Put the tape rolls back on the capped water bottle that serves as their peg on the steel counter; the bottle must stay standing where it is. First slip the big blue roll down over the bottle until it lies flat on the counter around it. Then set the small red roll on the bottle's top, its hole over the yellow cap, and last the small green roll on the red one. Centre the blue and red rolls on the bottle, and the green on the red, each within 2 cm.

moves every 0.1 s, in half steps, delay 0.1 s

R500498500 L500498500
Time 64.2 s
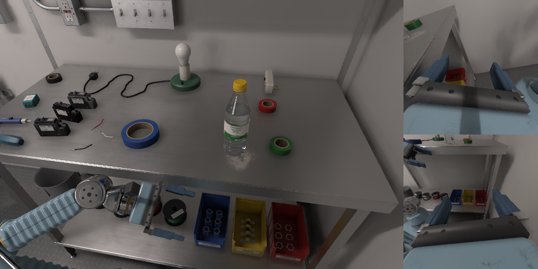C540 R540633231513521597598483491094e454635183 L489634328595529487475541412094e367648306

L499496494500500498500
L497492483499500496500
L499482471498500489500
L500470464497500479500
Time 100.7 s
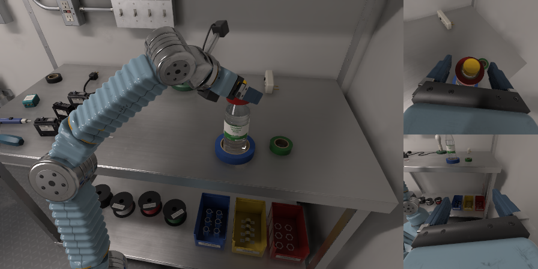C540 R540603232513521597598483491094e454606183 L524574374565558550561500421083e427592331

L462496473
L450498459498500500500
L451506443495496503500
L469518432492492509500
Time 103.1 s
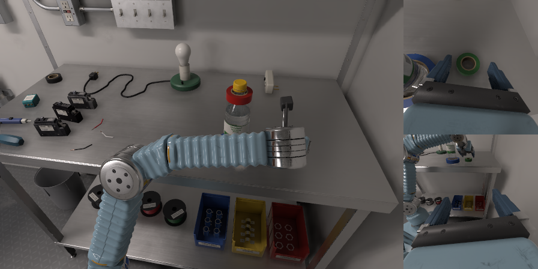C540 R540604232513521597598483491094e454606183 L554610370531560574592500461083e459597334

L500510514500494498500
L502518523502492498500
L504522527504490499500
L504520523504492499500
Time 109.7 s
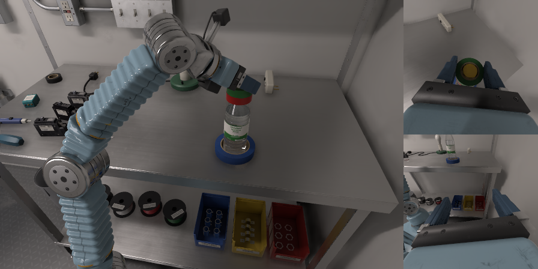C540 R540603232513521597598483491094e454606183 L524569375565558549561499421059e433592333

hold
L498496500500500500524
hold
L498498498
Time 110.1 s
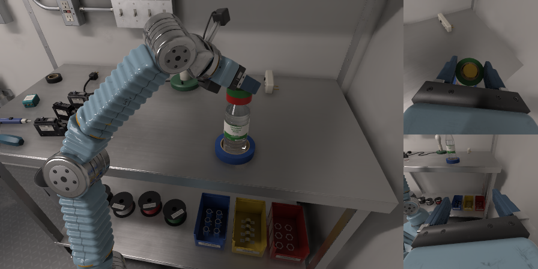C540 R540603232513521597598483491094e454606183 L524569375565558549561500421067e433592333

L498498498
hold
hold
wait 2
L491498494
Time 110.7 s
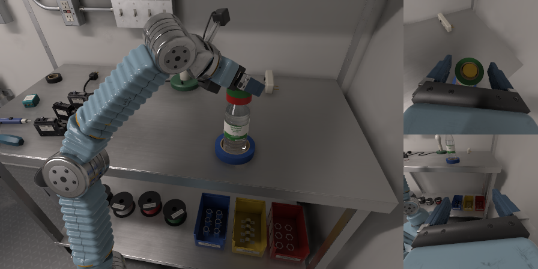C540 R540603232513521597598483491094e454606183 L524569375565558549561500421083e433592333

L482498487
L465496476
L453494466
L439486455
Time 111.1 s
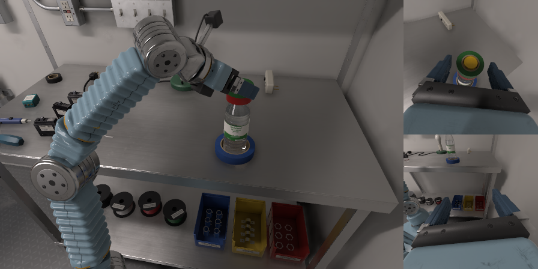C540 R540603232513521597598483491094e454606183 L519569371565558549561500421083e428592331

L433480450
L439476455
L449474463
L467478476
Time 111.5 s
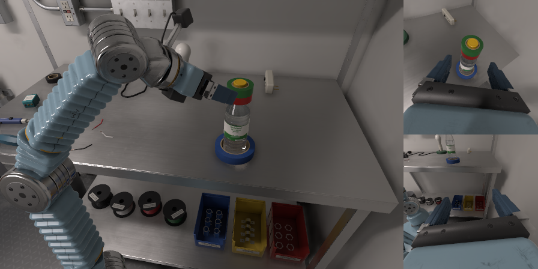C540 R540603232513521597598483491094e454606183 L506565361565558550561500421083e418591325

L480486485
L491494492
hold
hold
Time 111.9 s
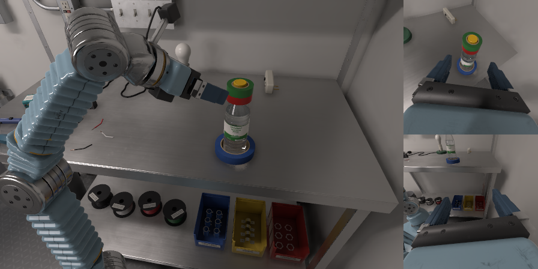C540 R540603232513521597598483491094e454606183 L503562358565558549561499421083e416591324

hold
hold
hold
L500498502
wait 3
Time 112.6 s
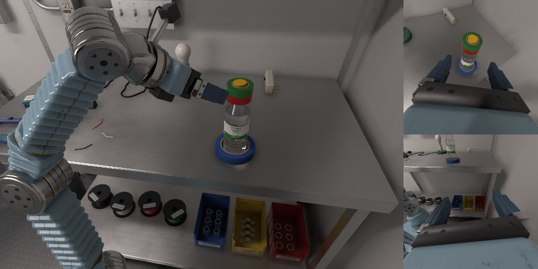C540 R540603232513521597598483491094e454606183 L503562358565558549561500421083e416591324

hold
hold
hold
hold
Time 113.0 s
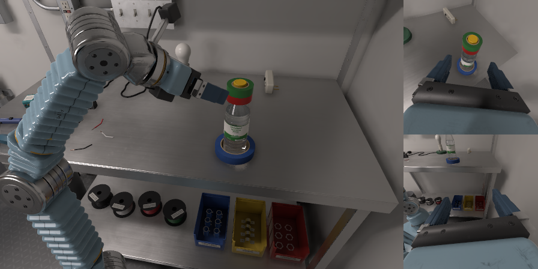C540 R540603232513521597598483491094e454606183 L503562358565558549561500421083e416591324

hold
hold
hold
hold
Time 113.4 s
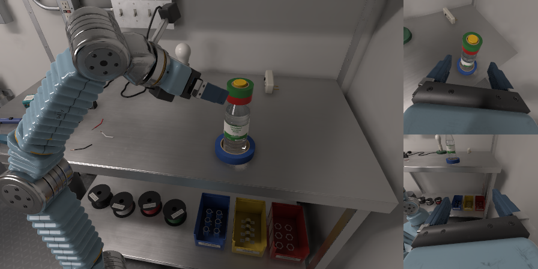C540 R540603232513521597598483491094e454606183 L503562358565558549561500421083e416591324

done
